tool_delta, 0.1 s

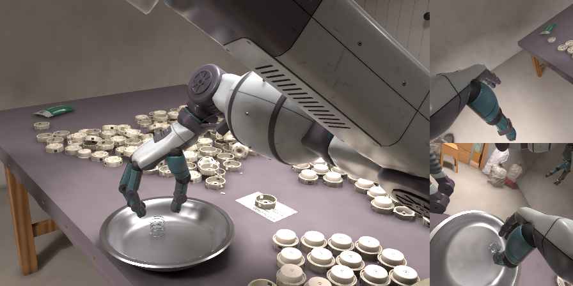R -104 410 759, 0 100 1, -99 0 -16, 47, tips 21 25 153, 30 91 154, 5 92 155. L -714 229 846, 0 100 0, 63 0 -78, 119, tips 21 14 152, 30 -130 154, 6 -130 154. Camera 1176, 1 34 94, 100 -2 0

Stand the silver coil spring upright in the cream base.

R500500501500500500499t500500500i500500500m500500500 L500500500
